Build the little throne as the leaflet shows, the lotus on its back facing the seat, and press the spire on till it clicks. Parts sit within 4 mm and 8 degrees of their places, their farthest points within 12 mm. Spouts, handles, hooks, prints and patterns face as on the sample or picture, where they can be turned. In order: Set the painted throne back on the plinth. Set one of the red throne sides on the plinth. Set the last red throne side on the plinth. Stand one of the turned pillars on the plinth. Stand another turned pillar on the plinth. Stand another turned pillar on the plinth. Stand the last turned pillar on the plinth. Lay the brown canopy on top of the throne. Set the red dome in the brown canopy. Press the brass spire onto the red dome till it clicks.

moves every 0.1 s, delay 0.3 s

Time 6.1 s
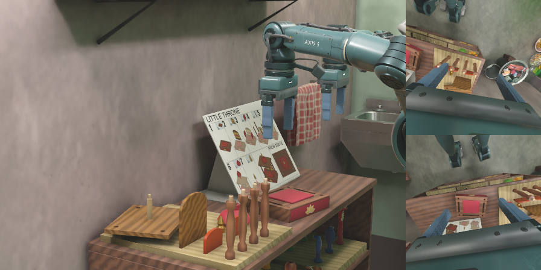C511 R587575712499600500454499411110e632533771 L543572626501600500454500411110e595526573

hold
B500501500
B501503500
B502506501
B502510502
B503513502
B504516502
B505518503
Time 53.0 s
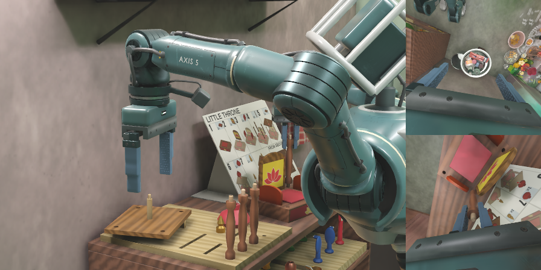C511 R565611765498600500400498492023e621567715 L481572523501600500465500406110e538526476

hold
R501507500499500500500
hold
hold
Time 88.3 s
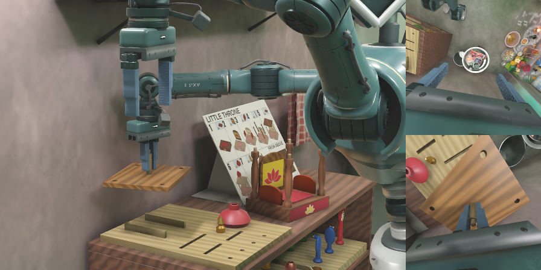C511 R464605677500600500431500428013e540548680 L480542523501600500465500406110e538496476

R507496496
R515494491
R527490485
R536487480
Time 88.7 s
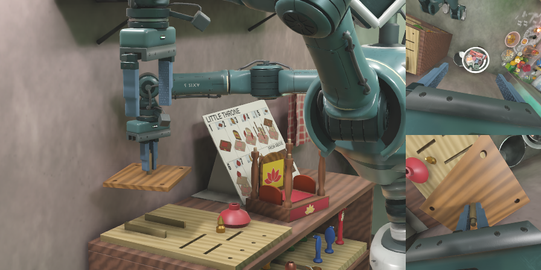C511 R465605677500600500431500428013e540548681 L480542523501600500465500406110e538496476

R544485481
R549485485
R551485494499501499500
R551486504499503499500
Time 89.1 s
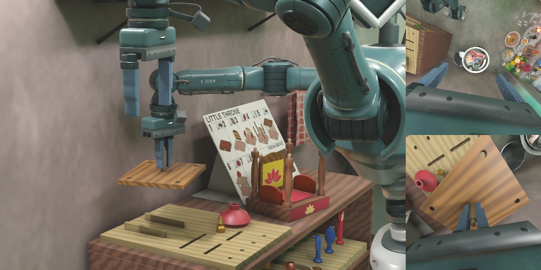C511 R479600669499600501431500428013e550547694 L480541523501600500465500406110e538496476

R549488516500506500500
R546490526500509500500
R542492535500510499500
R538494539500509499500
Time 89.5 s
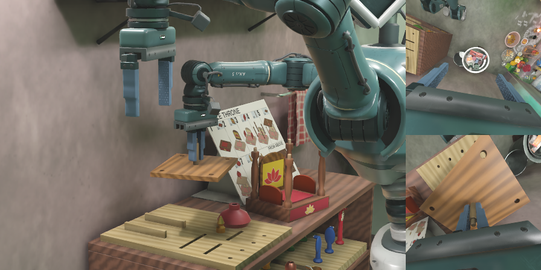C511 R499595670499600500428499431013e566545706 L480541523501600500465500406110e538496476

R535495542500508500500
R534495542500507500500
R534495543500508499500
R534495542500508499500
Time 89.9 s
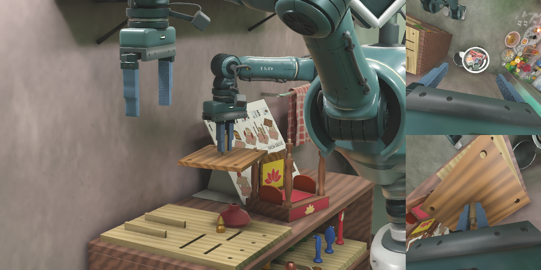C511 R516593685499600500419499441013e586545714 L480541523501600500465500406110e538496476

R533495541500507500500
R534495542500507500500
R534495542500508500500
R534495541500508500500
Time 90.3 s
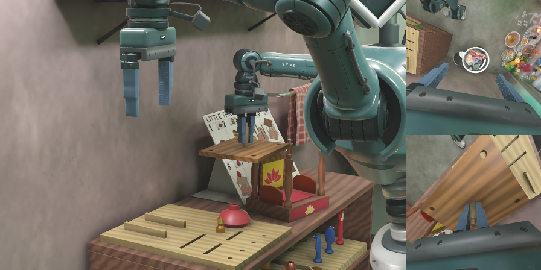C511 R531591703499600500413499450013e605544717 L480541523501600500465500406110e538496476

R533495541501508500500
R533495542501508499500
R531497539500508499500
R529499536500509500500 L500500500
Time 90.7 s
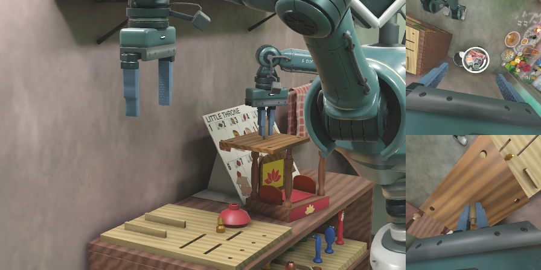C511 R546589720499600500408499460013e621543715 L480541523501600500465500406110e538496476

R524502530
R519505524501503500500
R512510515
R507512508
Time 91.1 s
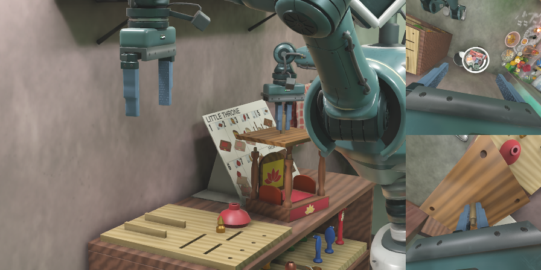C511 R558589735499600500405499470013e630543713 L481541523501600500465500406110e538496476

R503509503500500500500
hold
hold
hold
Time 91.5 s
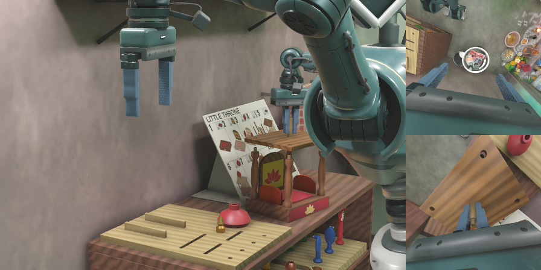C511 R562594740499600500404500471013e632542712 L481541523501600500465500406110e538496476

hold
R499502499
R498506499
R499508499
R499508499
R500509499
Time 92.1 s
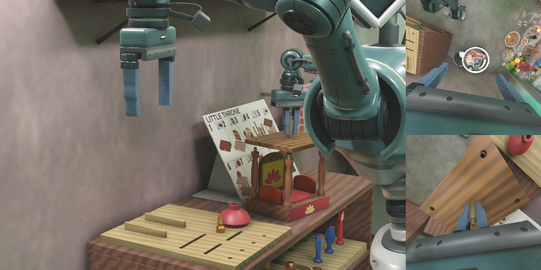C511 R562595740499600500404499471013e632543712 L481541523501600500465500406110e538496476

R500510500
R500511500
R500511500
R500508500
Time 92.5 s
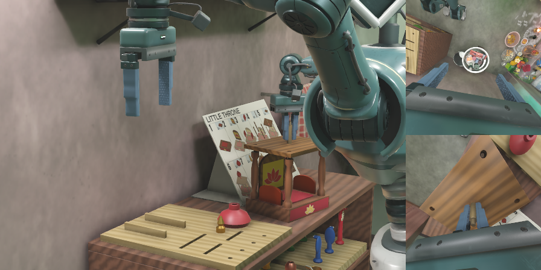C511 R561599739499600500404500471013e632543712 L481541523501600500465500406110e538496476

R500508500
hold
hold
R501504500
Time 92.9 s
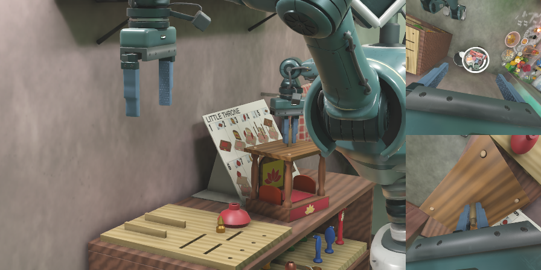C511 R561600739499600501404500472013e632543712 L481541523501600500465500406110e538496476

R502500500500500500523
R502499501
hold
hold
hold
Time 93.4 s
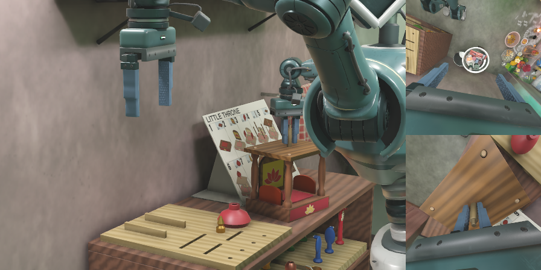C511 R562600740499600501404500472028e632543712 L480541523501600500465500406110e538496476

hold
R500492500
R500482500
R500469500
R498461498
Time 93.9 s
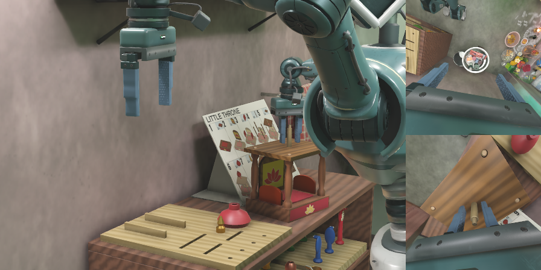C511 R562600740499600500404500471036e632543712 L481541523501600500465500406110e538496476

R491461490500501500500
R483472480500501500514
R475493471500502499500
R470513466
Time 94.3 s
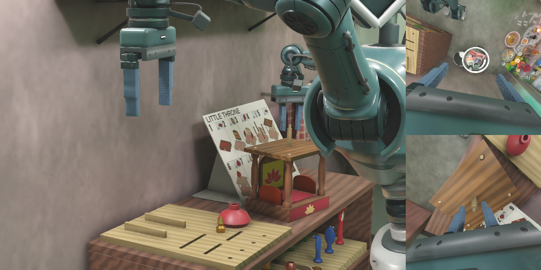C511 R561586739499600500404499472036e631542712 L481541523501600500465500406110e538496476

R468523464500502500500
R469525463e477500505 Le499500500
R469524463499502501500
R469522464499502501500
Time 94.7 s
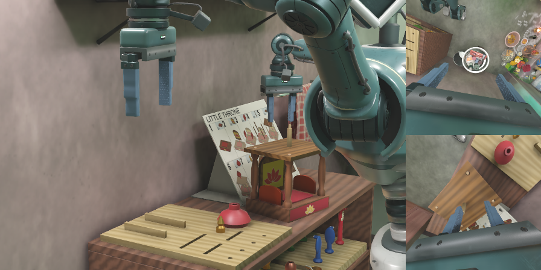C511 R550585727500600501404500474050e622543715 L481541523501600500465500406110e538496476

R469524463499502500500
R469524464500502500500
R471526466500502500500
R474527469500502500500
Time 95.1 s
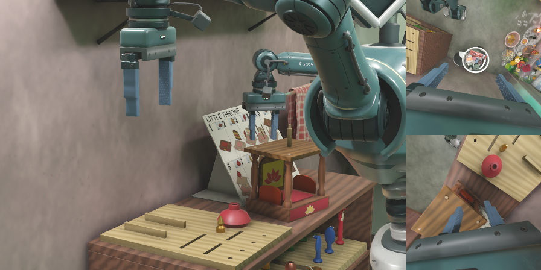C511 R537595712499600500403500477050e610544716 L481541523501600500465500406110e538496476

R480527476
R486525483500501501500
R490526488
R493526491
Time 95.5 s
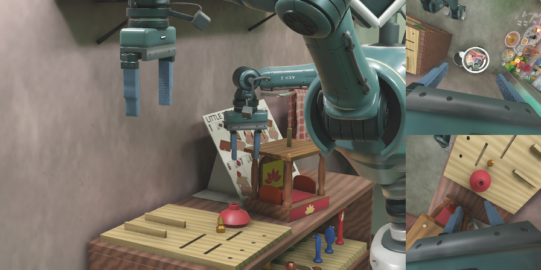C511 R525606698500600500402500480050e596548716 L481541523501600500465500406110e538496476

R495526494
R496526496
R498524498
R500519499e497503499
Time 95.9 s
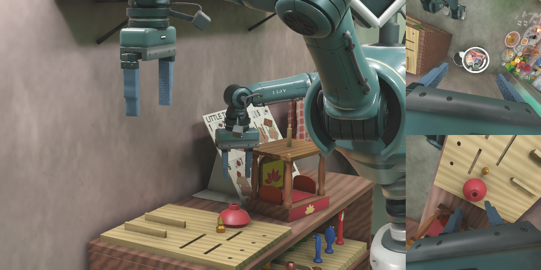C511 R520617693500600501402500480050e592553715 L481541523501600500465500406110e538496476

R500511500
hold
hold
hold
